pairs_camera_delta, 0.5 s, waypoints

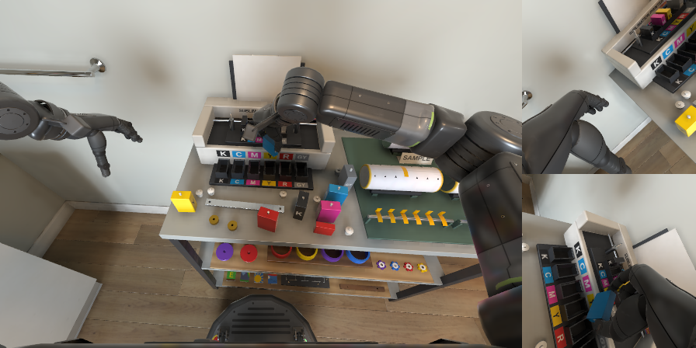R 25 -89 572, 16 52 84, -60 -63 50, 29, tips 15 16 124, 16 76 125, 6 45 63, -10 43 56, -22 42 51. L -340 -49 513, 0 62 78, -25 76 -60, 96, tips 15 12 123, 21 -106 124, 4 -106 125, -13 -107 122, -28 -104 102. Base. Head 0 50. Camera 563, 0 -62 -78

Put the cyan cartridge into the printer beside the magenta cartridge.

R: position x=-50 y=-119 z=+61 rotation rx=+0.2 ry=+18.6 rz=+23.3 grip=-15 thumb thumb_x=+2 thumb_y=+17 thumb_z=-3 index index_x=+1 index_y=-17 index_z=-3 middle middle_x=+0 middle_y=+0 middle_z=+0 ring ring_x=+0 ring_y=+0 ring_z=+0 little little_x=+1 little_y=-1 little_z=+1 | L: position x=+0 y=+0 z=+0 | base forward=+0 left=+0 turn_left=+0.0
